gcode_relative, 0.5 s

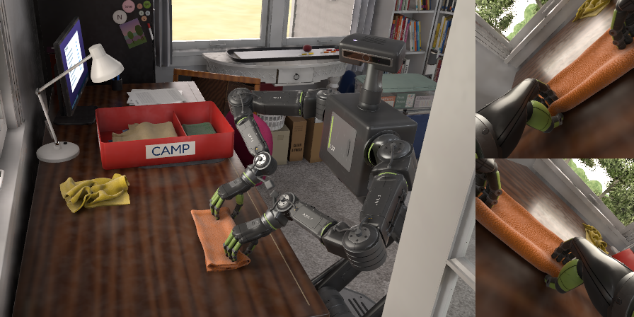R 445 -83 19, 18 1 -98, 98 5 18, 40, tips 15 22 124, 21 77 126, 4 76 126, -13 77 122, -28 78 109. L 460 122 17, 18 -3 -98, -97 14 -19, 26, tips 16 -29 123, 21 -70 125, 4 -71 125, -13 -67 122, -28 -68 109. Base. Camera 849 1268 956, -27 -85 -45, -96 28 5

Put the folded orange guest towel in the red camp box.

T1 G91 G1 X0.0 Y0.0 Z0.0 A0.0 B0.0 C0.0 S10.7
T1 M100 (thumb) 0.8 21.0 -4.4
T1 M100 (index) 0.2 -9.4 -1.8
T1 M100 (middle) 0.0 -3.1 -0.8
T1 M100 (ring) 0.0 -5.3 0.1
T1 M100 (little) -0.1 -3.9 0.0
T2 G91 G1 X0.0 Y0.0 Z0.0 A0.0 B0.0 C0.0 S35.8
T2 M100 (thumb) -0.7 8.3 1.6
T2 M100 (index) 0.0 -3.3 0.9
T2 M100 (middle) 0.0 -2.5 0.0
T2 M100 (ring) 0.0 -6.0 0.2
T2 M100 (little) -0.1 -5.6 0.0
